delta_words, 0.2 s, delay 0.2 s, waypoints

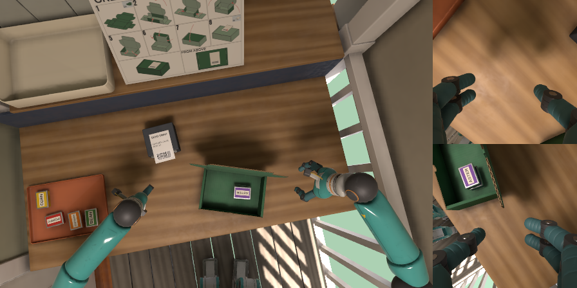R 287 873 10, -29 95 9, 37 3 93, 49, tips 0 -33 146, 12 32 147, -12 33 147. L -260 981 -59, -12 99 9, 63 0 78, 73, tips 0 46 145, 12 -45 146, -12 -45 147. Base. Camera 1089, 1 99 14, 100 -1 0

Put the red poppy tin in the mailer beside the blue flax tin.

R away 1 tipaway 0 open 1t500500500i500500500m500500500 L left 116 down 11 near 27 ccw 18 open 1t500499500i500500500m500499500 B500500500
